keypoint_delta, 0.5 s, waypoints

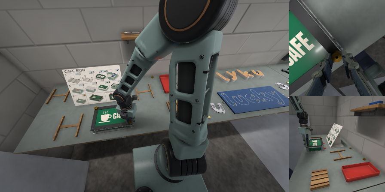R -95 601 278, 1 100 -1, 97 -1 -26, 24. Base. Head -8 50. Camera 690, 0 77 64, 100 0 0

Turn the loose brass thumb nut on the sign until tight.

R502501501536500507462500492 B500500500
